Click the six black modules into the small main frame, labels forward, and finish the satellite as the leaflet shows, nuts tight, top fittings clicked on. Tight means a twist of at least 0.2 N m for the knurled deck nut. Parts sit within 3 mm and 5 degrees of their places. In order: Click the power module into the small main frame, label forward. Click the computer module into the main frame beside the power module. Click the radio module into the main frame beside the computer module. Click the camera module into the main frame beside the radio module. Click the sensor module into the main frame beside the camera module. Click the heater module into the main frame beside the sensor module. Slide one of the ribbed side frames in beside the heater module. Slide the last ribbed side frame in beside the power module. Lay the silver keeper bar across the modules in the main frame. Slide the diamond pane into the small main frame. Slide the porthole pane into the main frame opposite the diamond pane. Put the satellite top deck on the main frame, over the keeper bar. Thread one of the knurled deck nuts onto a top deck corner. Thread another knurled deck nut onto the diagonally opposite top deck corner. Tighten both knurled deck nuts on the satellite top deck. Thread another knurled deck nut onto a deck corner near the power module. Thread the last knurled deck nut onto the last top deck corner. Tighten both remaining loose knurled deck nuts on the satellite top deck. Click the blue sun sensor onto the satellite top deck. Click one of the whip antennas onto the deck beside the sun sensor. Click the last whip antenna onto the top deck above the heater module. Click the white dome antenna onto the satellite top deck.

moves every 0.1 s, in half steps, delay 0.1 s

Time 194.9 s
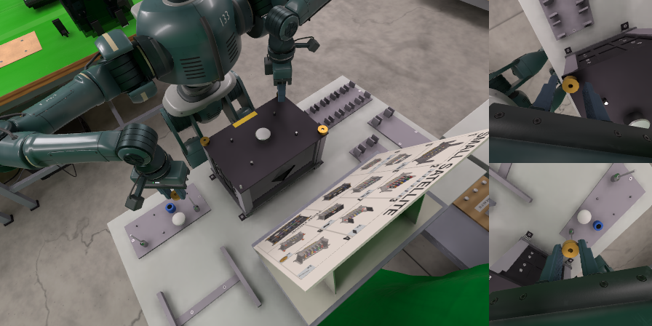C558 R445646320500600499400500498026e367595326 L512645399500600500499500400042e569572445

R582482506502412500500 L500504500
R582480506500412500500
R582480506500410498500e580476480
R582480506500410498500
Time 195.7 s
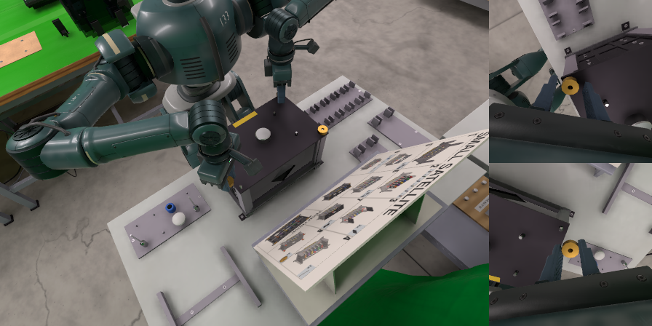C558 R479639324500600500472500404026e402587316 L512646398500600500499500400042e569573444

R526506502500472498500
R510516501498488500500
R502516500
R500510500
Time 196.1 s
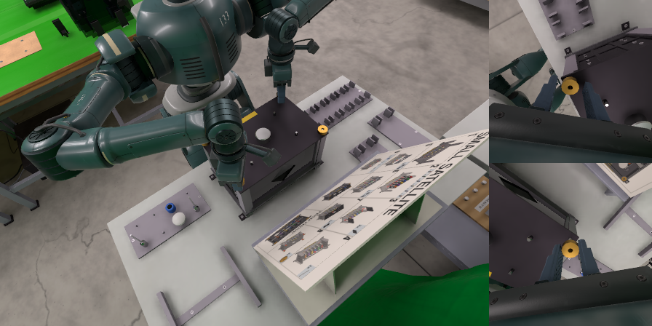C558 R483640324500600500490500400026e408588316 L512646398500600500499500400042e569573444

hold
R500502500
hold
hold
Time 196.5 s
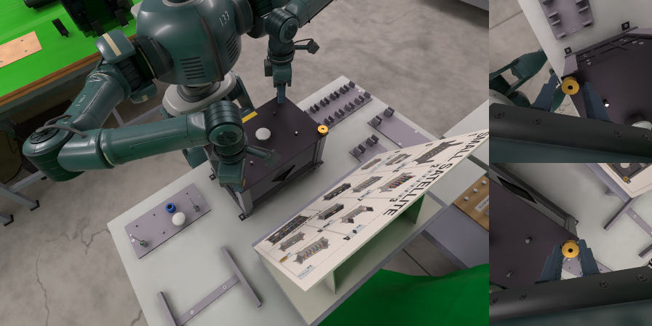C558 R484641324500600500490500401026e408589316 L512646398500600500499500400042e569573444

R500502500500496496500 L500500500500500500460
R500506500500492494500 L502502500500500500460
R500512500500490494500 L500502500500500500461
R500514500500492494500 L500500500
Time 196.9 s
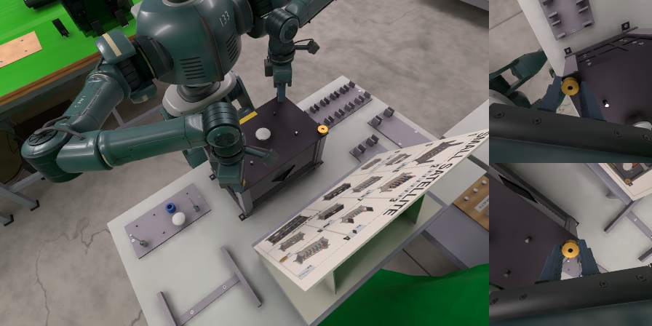C558 R484643325504600500495500400026e406590315 L512646399500600500500500400025e569573444

R500516500
R500514500500504498500 L500500500500504498500
R500510500500524500500e500492502 L500500500500522500500
R500504500502548500500 L500500500500546500500
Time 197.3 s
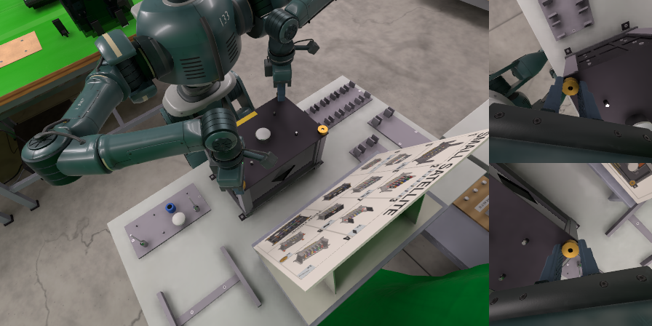C558 R484645325506600500489500401026e405591315 L512646399500600500493500400024e569573444

R500504500504576500500 L500500500500572500500
R500504500504600500500 L500500500500594500500
R500504500506612500500 L500500500500604500500e506516496
R500504500506614500500 L500500500500606500500
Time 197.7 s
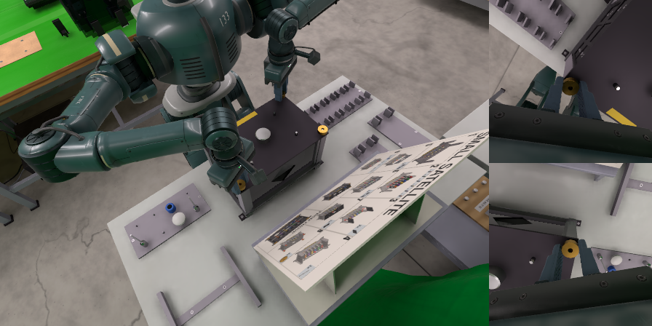C558 R484645325505600499431503428027e406589316 L512646398500600500435500424024e571577443

R500502500506614498500e500490502 L500500500500606500500
R500502500506616498500 L500498500500608500500
R500502500506614498500e498486504 L500498500500606500500
R500502498506614498500 L500498500500606500500e504514498
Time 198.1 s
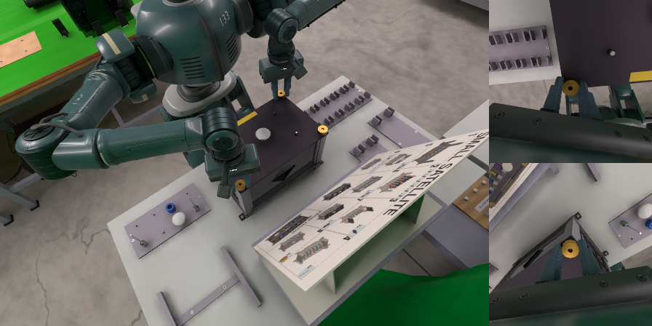C558 R484645325505600500400505503027e406587316 L512646398500600500400500491024e572581442

R500502498504614498500 L500498500500606500500
R500502498504614498500 L500498500502608500500
R500502498504614498500 L500498500502608500500e504514496
R500502500504612498500 L500498500500606500500
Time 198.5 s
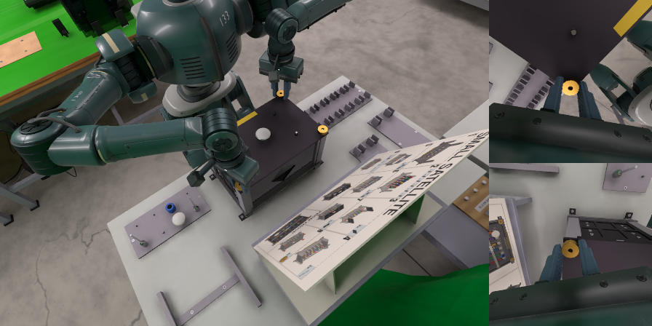C558 R484645325505600500435503576027e406584317 L512646398500600500423500564024e573585441

R500502500504612500500e502484504 L500498500500606500500
R500502500506612500500 L500498500500606500500
R500502500506614500500 L500498500500608502500e502512500
R500500500506614498500 L500498500502608500500
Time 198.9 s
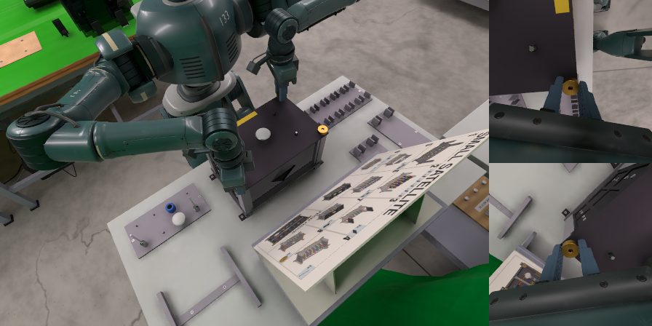C558 R484645325505600500512500599026e406582318 L512646398500600500491500600024e574588441

R500500500506614498500e502484506 L502498500500606500500
R500500500506614500500 L502498500500606500500
R500500500506614500500 L502498500500606500500
R500500500506612498500e501480508 L500498500500606500500e500510496
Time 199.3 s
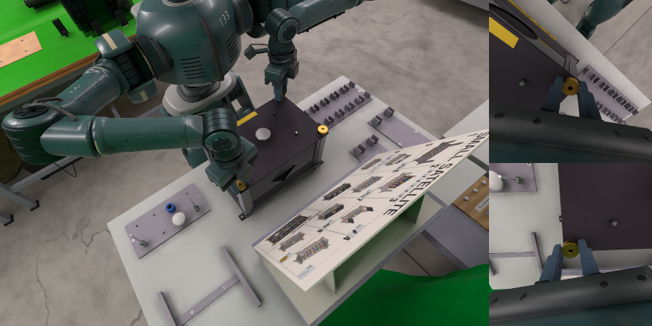C558 R484646325505600500582496558027e406578319 L512646399500600500563500577024e575592440

R500500500506612498500 L500498500500606500500
R500500500506614498500 L500498500500608500500
R500498500506612498500 L500498500500608500500e498508496
R500498500504612498500 L500498500500606500500
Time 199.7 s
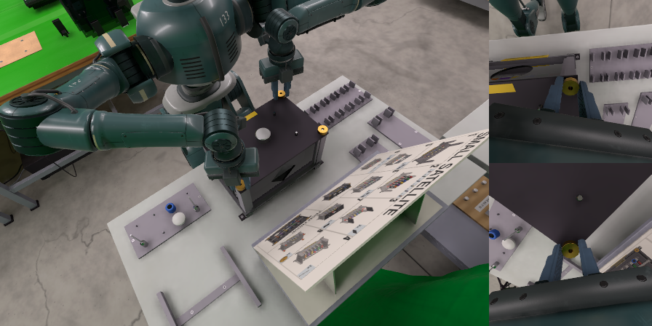C558 R484646325505600500599495490027e407575320 L512646399500600500598500520024e575594440

R500498500504614498500e505476512 L500498500500606500500
R500498500504610498500 L500498500500604500500
R500498500504590498500 L500498500500586500500
R500498498504566500500 L500498500500562500500
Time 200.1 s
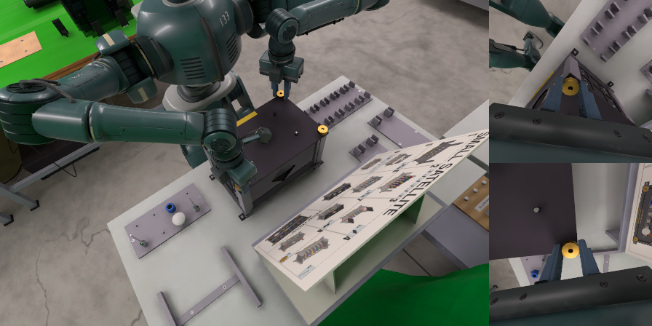C558 R484646325506600500562496421027e407571322 L512646399500600500585500447024e575597439

R500498498502536500500 L500498500500534500500
hold
hold
R500498498500500500500
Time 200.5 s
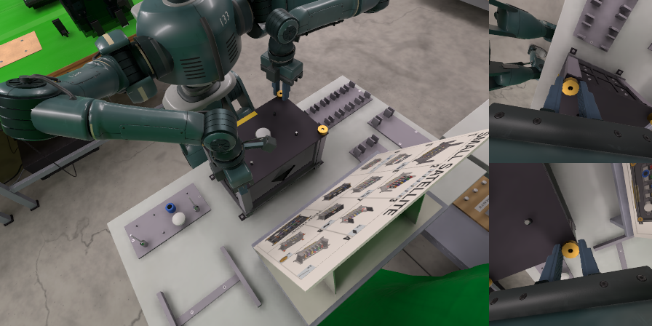C558 R484646325505600500542498409026e408569323 L512646399500600500572500431024e575598439

hold
L500496500
hold
hold
R500498498500500500514 L500496500500500500514
R500498498500500500506 L500496500500500500508
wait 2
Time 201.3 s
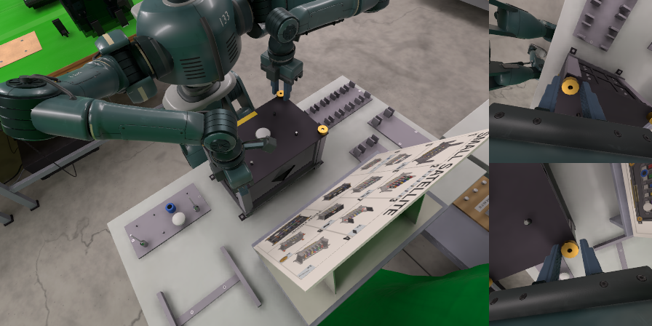C558 R484645324505600500542498409032e408569323 L512646398500600500572500431032e575598439

R500502502498488500500 L500500500500488500500e500492502
R500502502498466500500 L500500500500468500500
R500500500498440500500 L500500500500440500500
R500500500496414502500 L500500500500414500500
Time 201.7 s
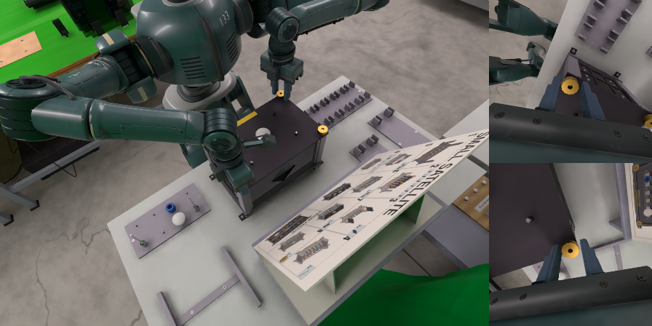C558 R484646325505600500557497418032e408571322 L512646398500600500582500443032e575596439

R500500500494398502500 L500500500500398500500e496482502
R500500500496394500500 L500500502500394500500
R498500500496394500500e494516494 L500500502500394500500
R500500500494394500500 L500500500502394500500
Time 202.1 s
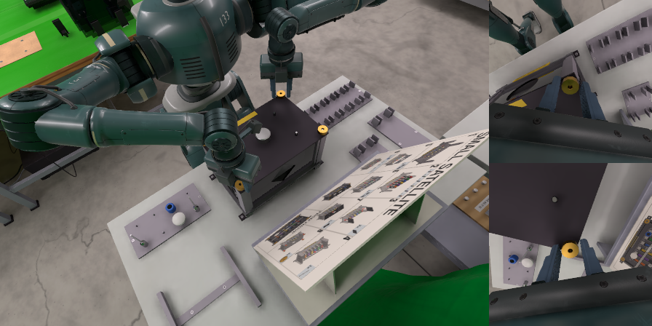C558 R484645325505600500594495467032e407574321 L512646398500600500600500503032e575594440

R500500502494392500500 L500500500500392500500e496482502
R500502500496392502500 L498500500500392500500
R500500498496394502500 L500500500500394500500
R500500500496394500500e498512496 L500500500500392500500
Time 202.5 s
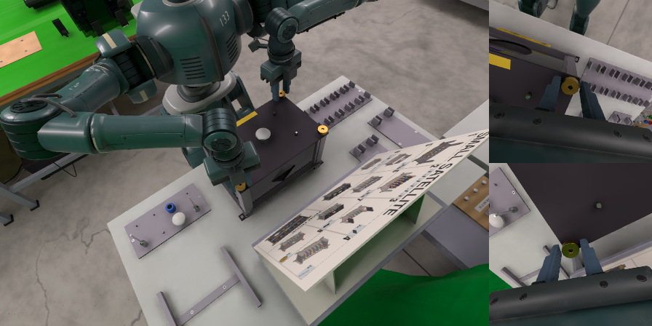C558 R484646325505600500585496553032e406579319 L512646399500600500561500579032e574590440

R500500500494394500500 L500500500500394500500
R500500500494392500500 L500498500500392500500e496482504
R500500500496392502500 L500500500500392500500
R500500500496394502500 L500500500500394500500e496480506
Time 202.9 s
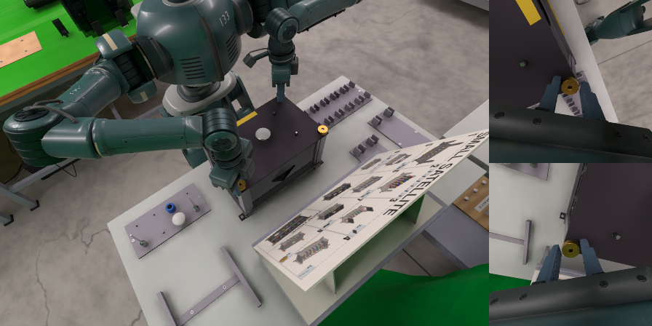C558 R484645324505600500523499597032e406581318 L512646399500600500487500599032e574587441

R500500500496394500500 L500500500500394500500
R500500500496394500500 L500498500500394498500
R500500500496392500500e498506498 L500500500500392498500
R500502500496392500500 L500500500500392500500
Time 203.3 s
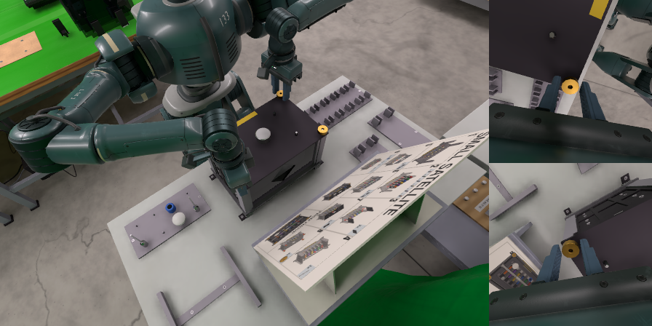C558 R484645324505600500448503585032e406584317 L512646399500600501421500561032e573584442

R500500500494394500500 L500500500498394500500e496482506
R500500500494394500500 L500500500500392500500
R500500500496392502500 L500500500500392500500e494478506
R500500500496392502500 L500500500500394500500
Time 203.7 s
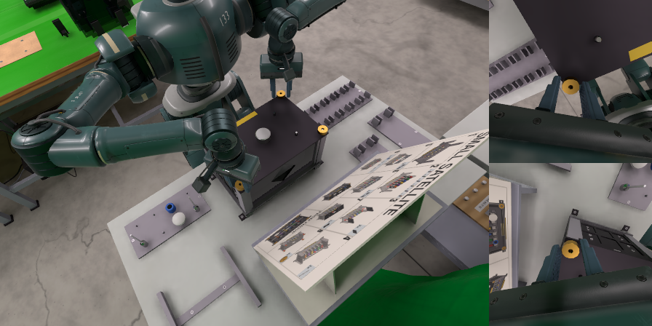C558 R484645324506600500403506524032e405587316 L512646399500600500401500487032e572580443

R500500500496392500500 L500500500500394498500
R500500500496394500500e500508498 L500500500500394500500
R500500500496406502500 L500500500500392500500
R500500502496426500500 L500500500500392500500e490476503
